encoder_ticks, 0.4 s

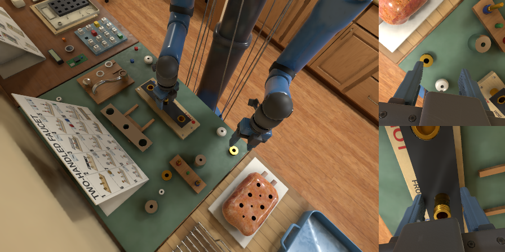R joints -8 -29 128 0 -99 -52, 252 -192 950, 0 0 -100, 87 -49 0, 58. L joints -15 -9 131 0 -112 22, 381 135 1051, 18 -5 -98, 12 -99 7, 58. Torso joints 830. Base. Camera 679 -65 1702, -42 0 -91, -28 95 13
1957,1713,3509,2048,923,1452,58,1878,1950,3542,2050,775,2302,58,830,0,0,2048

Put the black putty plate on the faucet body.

1957,1713,3443,2048,989,1452,47,1878,1950,3542,2051,775,2302,58,830,0,0,2048
